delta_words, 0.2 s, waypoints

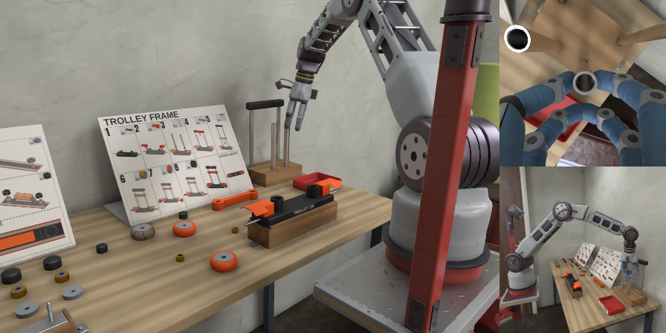R 147 234 1285, -20 98 5, 23 0 97, 12, tips 18 -12 145, 18 16 145, -18 3 145, -18 -5 145. Base. Camera 426, 0 28 96, 100 0 0

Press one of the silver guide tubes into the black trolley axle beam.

R up 11 close 12t500538471i500446453m500451448r500549449
